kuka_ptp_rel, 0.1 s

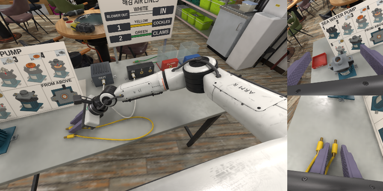R joints 75 5 -107 76 -79 21 -27, 459 210 18, 7 76 -65, 100 -9 1, 30. L joints -27 59 83 139 -100 91 3, 361 470 366, 85 11 -51, -4 -96 -27, 128. Torso joints 376. Base. Head -17 50. Camera 143 -22 520, 61 -18 -77, -29 -96 0

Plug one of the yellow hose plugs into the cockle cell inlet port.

R: GRIP(0.0)
